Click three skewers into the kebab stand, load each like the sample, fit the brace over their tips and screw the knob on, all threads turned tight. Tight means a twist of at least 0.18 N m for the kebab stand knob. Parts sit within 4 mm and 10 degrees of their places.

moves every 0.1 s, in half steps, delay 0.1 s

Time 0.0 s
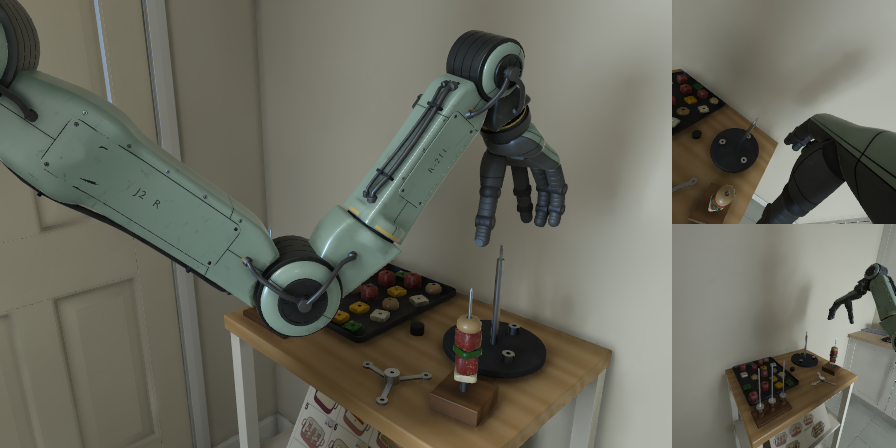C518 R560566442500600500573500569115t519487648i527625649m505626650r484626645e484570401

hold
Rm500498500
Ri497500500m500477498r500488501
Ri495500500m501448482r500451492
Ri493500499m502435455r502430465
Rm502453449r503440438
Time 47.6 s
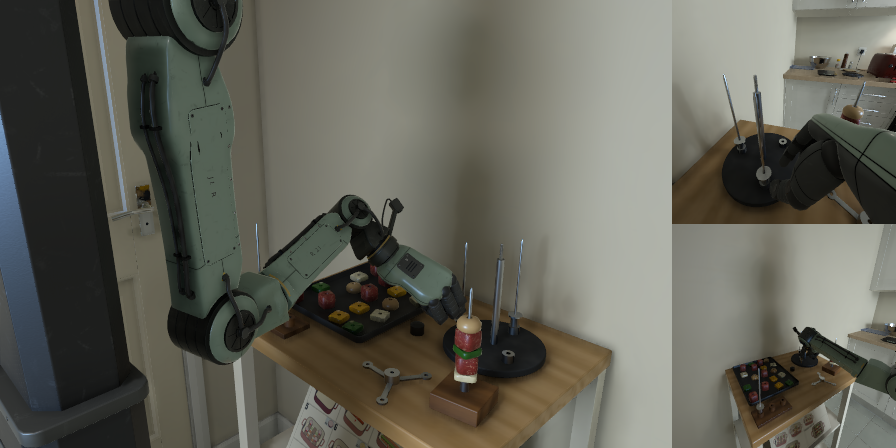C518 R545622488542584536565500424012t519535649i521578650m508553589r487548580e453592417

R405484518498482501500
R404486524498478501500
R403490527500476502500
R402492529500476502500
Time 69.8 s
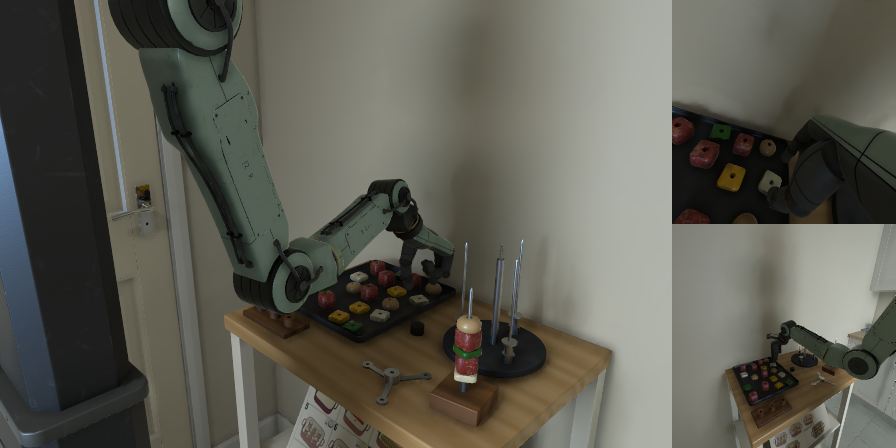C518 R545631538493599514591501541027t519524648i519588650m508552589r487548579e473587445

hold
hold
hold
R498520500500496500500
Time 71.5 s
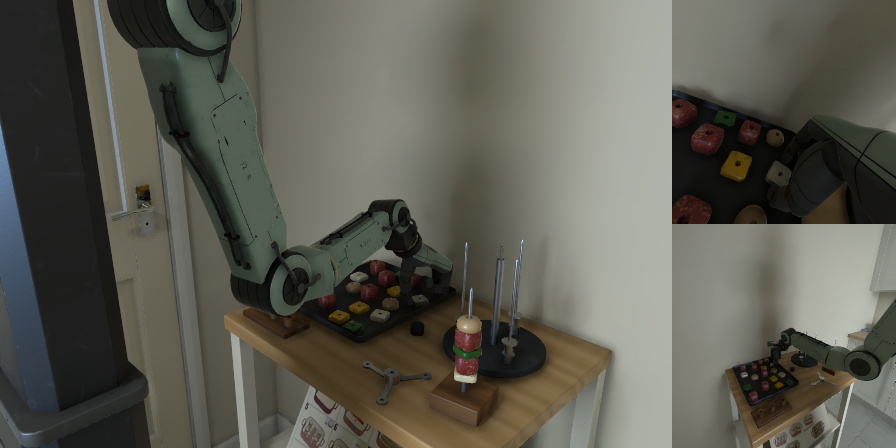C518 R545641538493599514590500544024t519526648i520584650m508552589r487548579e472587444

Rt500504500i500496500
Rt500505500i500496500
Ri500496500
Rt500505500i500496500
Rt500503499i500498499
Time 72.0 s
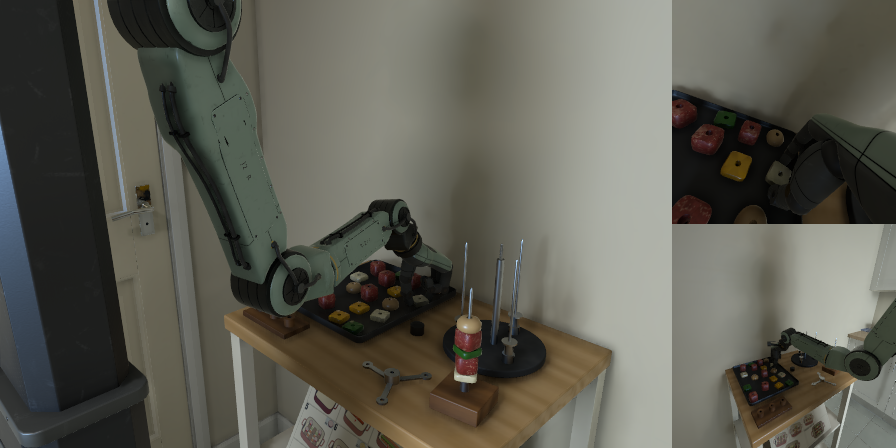C518 R545641538493599514590500544020t519527649i520580650m508552589r487548579e472587444

Rt501507499i501495499m500500498r500500498
Rt501511498i501491498m500500496r500500496
hold
Rt501512498i501491498m500500496r500500496
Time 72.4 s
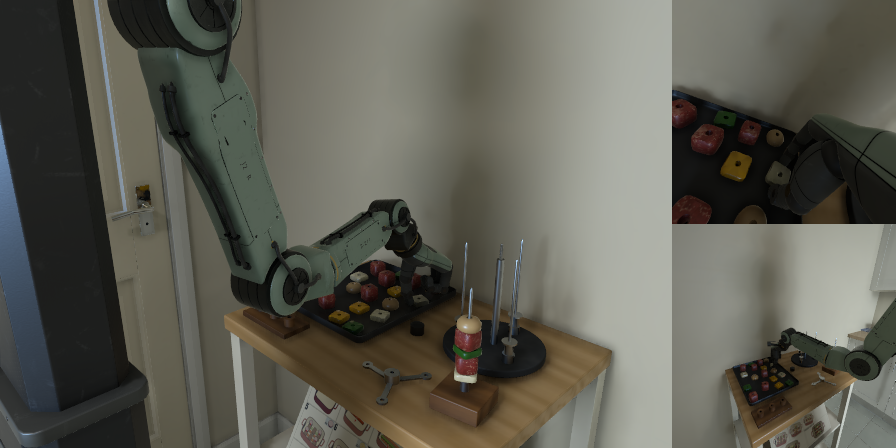C518 R545641538493599514590500544018t519528649i520578650m508553586r487548576e472587444

Rt501512498m500500496r500500497
Rm500500496r500500497
Rt501512498m500500496r500501497
hold
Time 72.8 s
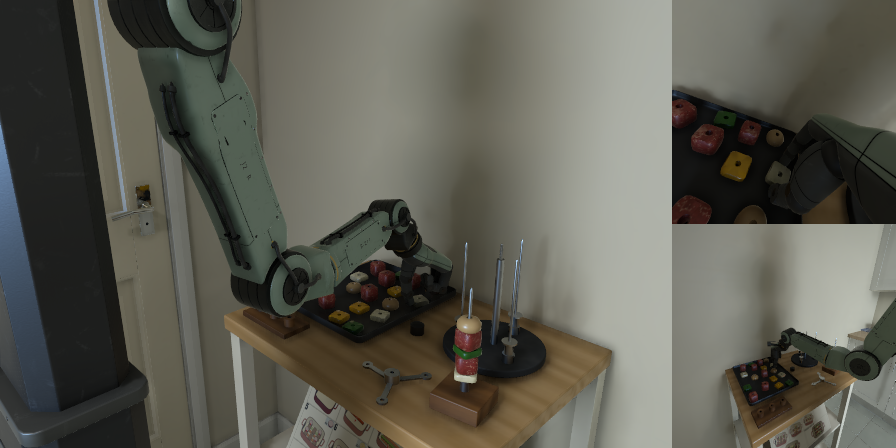C518 R545641538493599514590500544018t519528649i520578650m508553581r487549572e472587444

R502502500m500500496r500501497
R502480500
R503452497m500501497r500501497
R508428485
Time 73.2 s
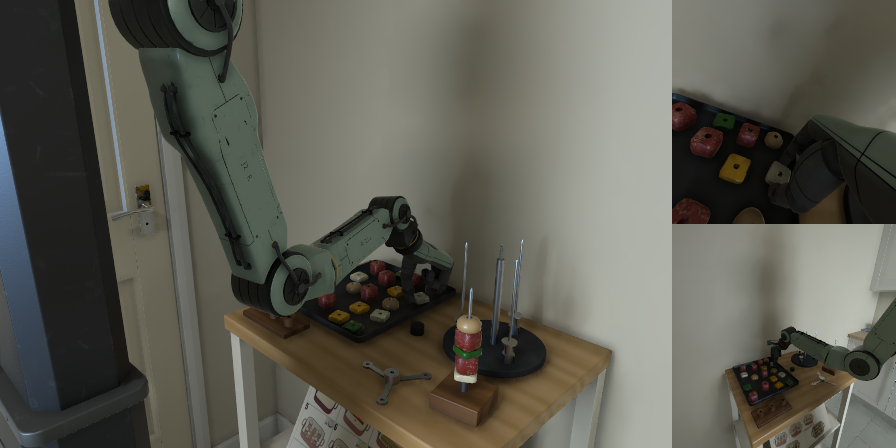C518 R545636538494599514590500544018t519529649i520578650m508553577r487550569e472587444

R517416473t501510498i501492498m500501498r500502498
R527412459t501511498i501491498
R533412448
R537414443
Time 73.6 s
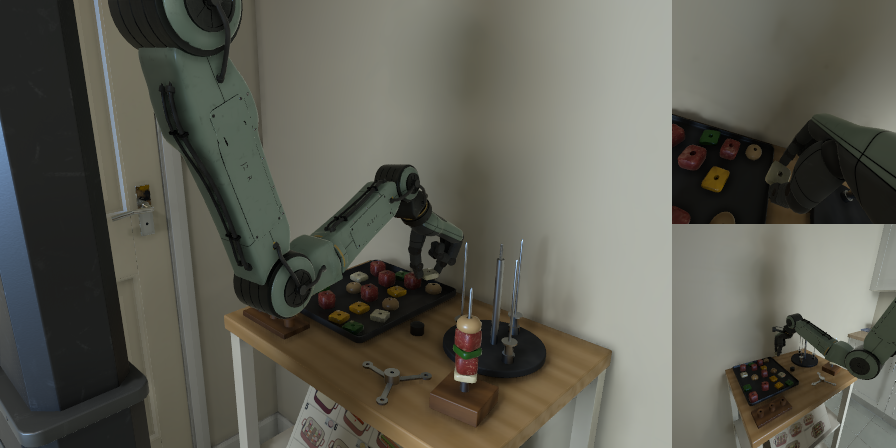C518 R551617530494599514590499543018t519529649i520579650m508554575r487552567e474587443

R538416439
R539418435
R539420433
R540422431
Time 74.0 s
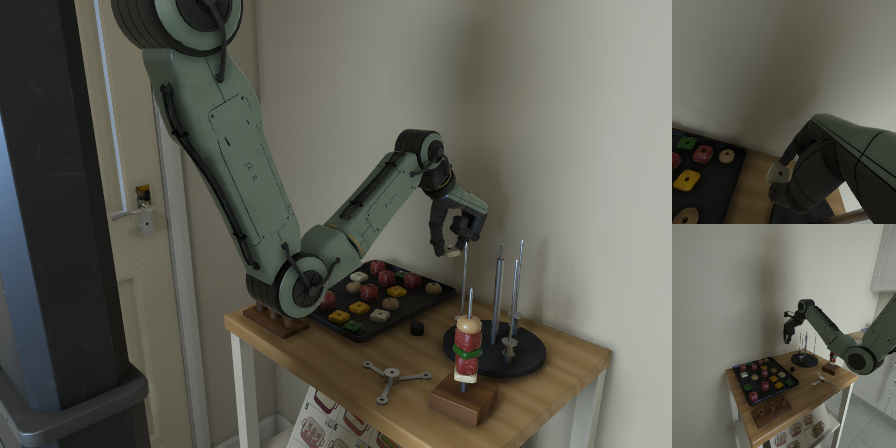C518 R559599516494599515590499544018t519530649i520579650m508554575r487552567e480586442

R538424429
R540432423498502501500
R540442415
R538458406
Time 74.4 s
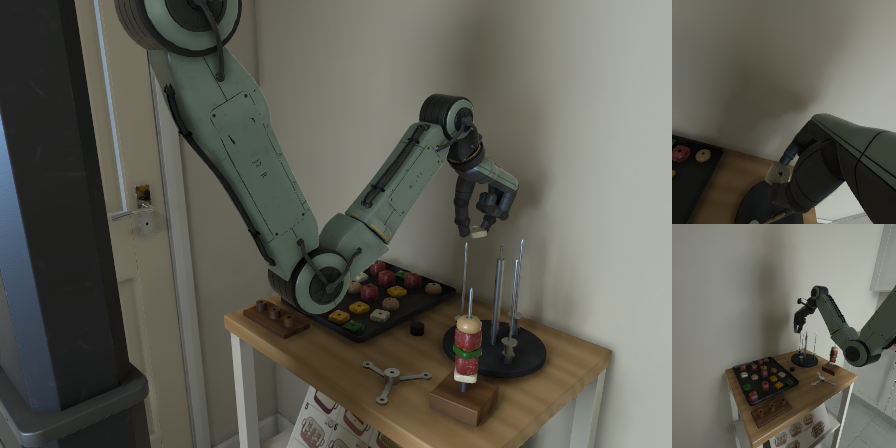C518 R567584499494599514590499543018t519530649i520579650m508554575r487552567e489583440

R535476399
R534492397
R528506404
R519520431
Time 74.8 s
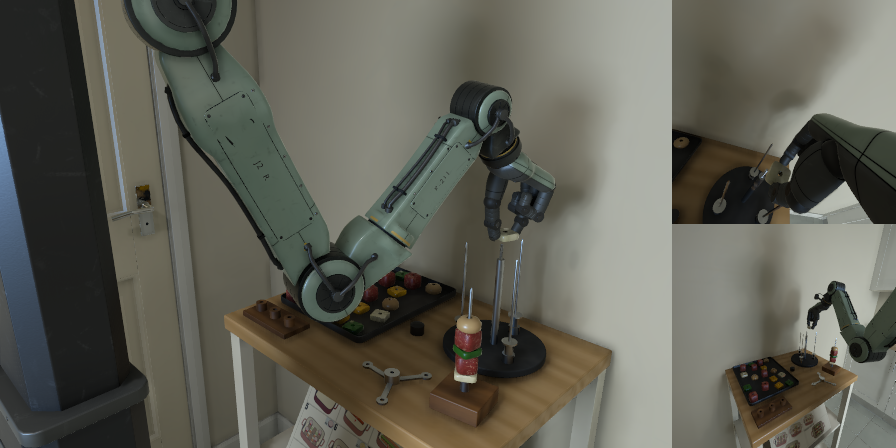C518 R574582477494599514590500543018t519530649i520579650m508554575r487552567e492584431

R510526461
R504520484
Rt501509498i501492498
Rt502506499i501495499m500500501
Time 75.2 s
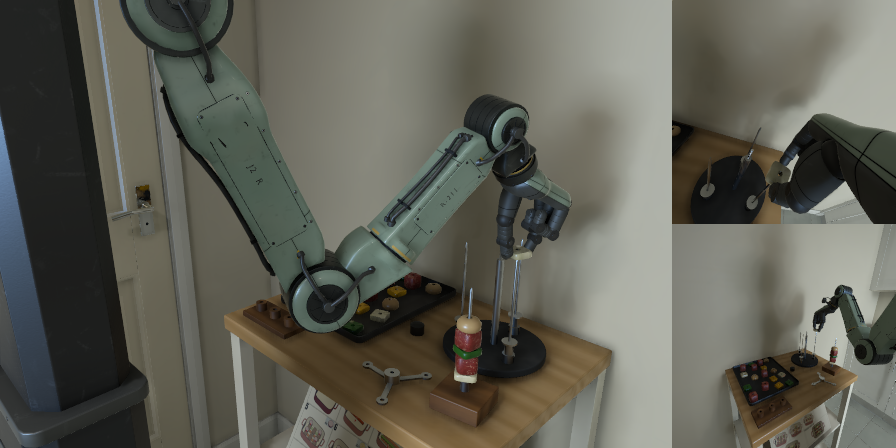C518 R576586471493599514590500543018t519529649i520579650m508554575r487552567e491585429

Rt501505499i500496499m500500502r500499502
Rm500499503r500499503
Rm500499503r500499503
Rm500499503r500499502
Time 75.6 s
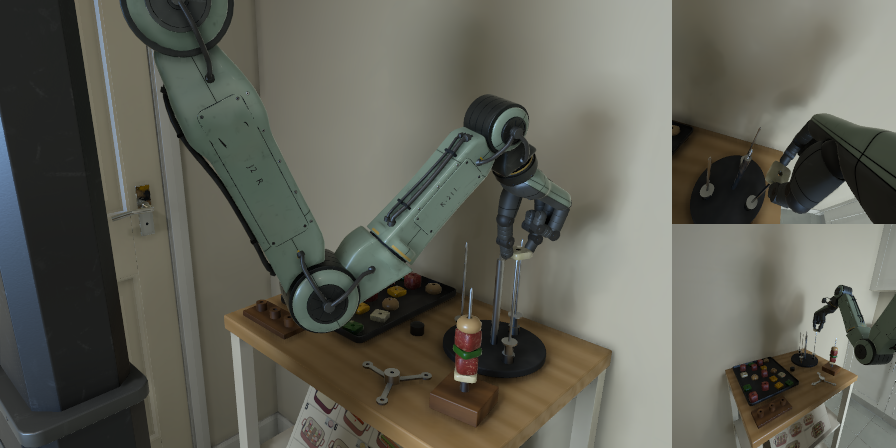C518 R576586471493599514590500543018t520529649i520580650m508553579r487551570e491585429

hold
R500502500
R500510500502500500500
R500522500
R500530500502500500500
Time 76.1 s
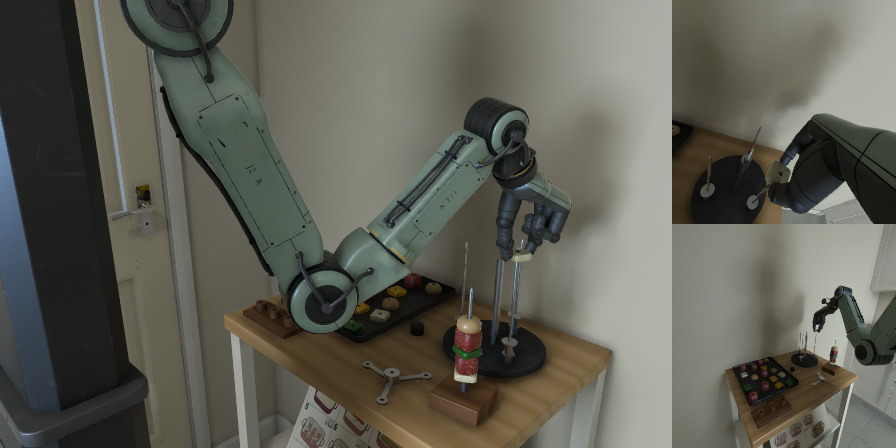C518 R576588471493599514590500543018t520529649i520580650m508552580r487550571e489585428

R500538498504500501500
R500558498509502504500
R500576498513500505500
R502586499513500505500
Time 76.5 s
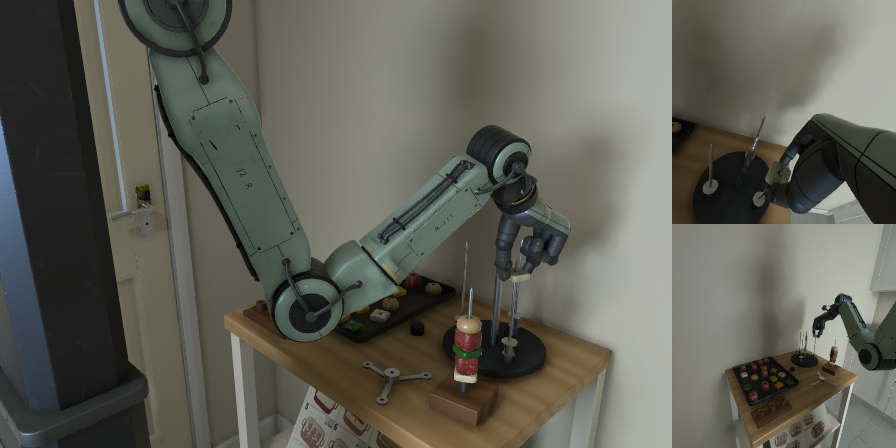C518 R576601471490597520590500543018t519529649i520580650m508552580r487550571e483588425

R500586498509500504500t501506499i501494499
R500586500506500501500t501507499i501493499m500501499r500501500
R500584500t501509498i501492498m500501498r500501499
R498574500t500506499i501493498m500501497r500501498
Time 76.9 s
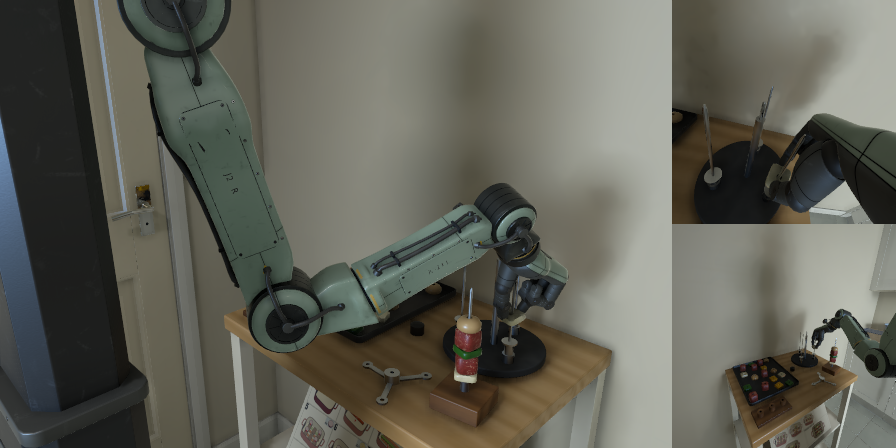C518 R576620471487596525590501543010t520535648i521574649m508553579r487551571e477589423

R498558500t500506499i501493499r500501497
R500530498t499495502i499506502m500500501r500500501
R500500500500500500500t499497501i499505501m500499512r500497511
Rt499500500i500500499m500499511r500497510
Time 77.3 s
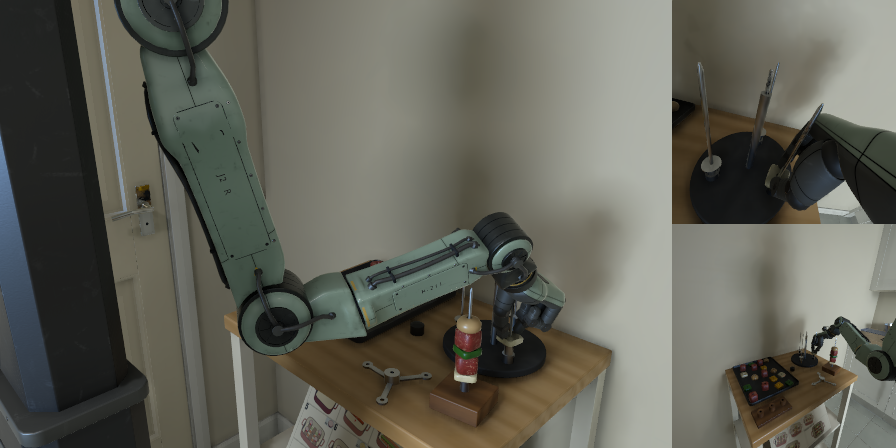C518 R576625471488596526590500543010t521536648i521575650m508553580r487550572e476590423

Rt499508498i501491498m500500504r500499503
Rt500511498i501490498m500500496r500500496
Rt500510498m500500496r500500496
Rm500500497r500500497
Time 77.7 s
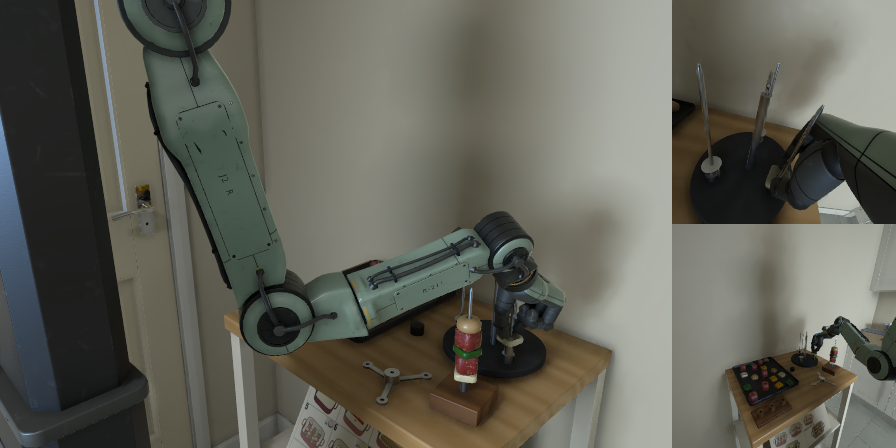C518 R576625471488596526590500543005t520538648i521572649m508552583r487548574e476590423

Rt500504499i501497499m500500499r500500499
Rt499496500i499506500m500500503r500500503
Rt499488501i498515501m500498505r500500506
Rt499486501i498516501r500500506
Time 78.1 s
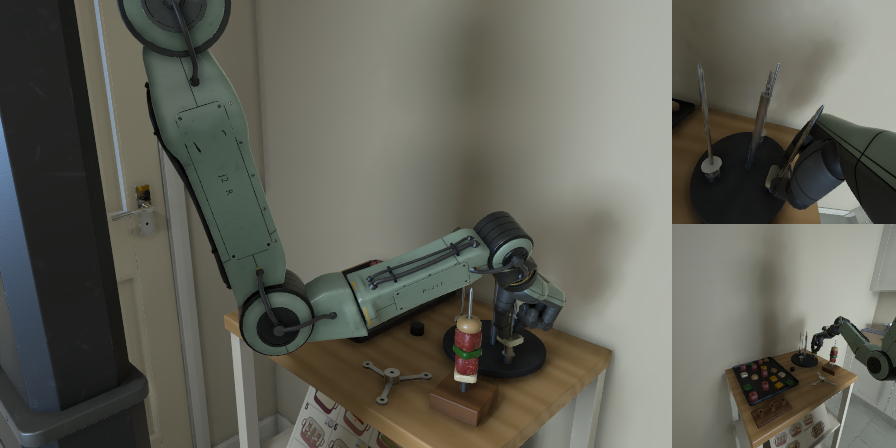C518 R576625471488596526590500543011t520535648i521577649m508552585r487548576e475590423

Rt499486501m500500503
Rt500493500
Rt500499500m499501502
Rm499501502
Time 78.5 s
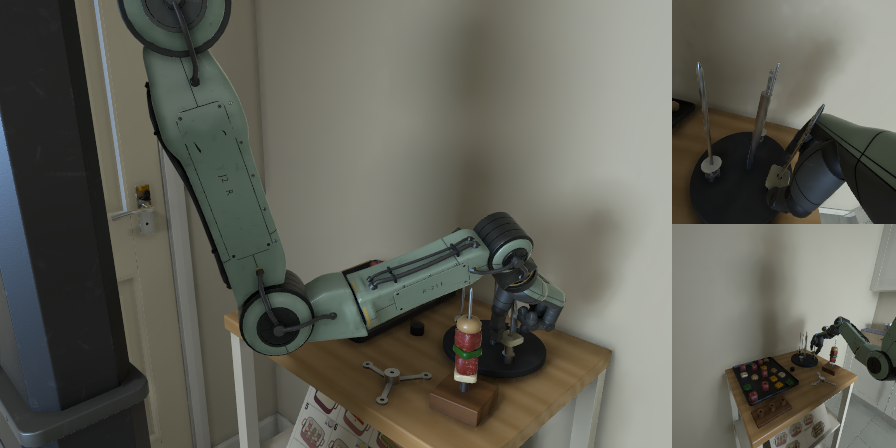C518 R576626471488596525590500543028t519522649i520588650m508552588r487548579e475590423

R505488487
R514472468
R517446465502500500500
R512422476503498503500
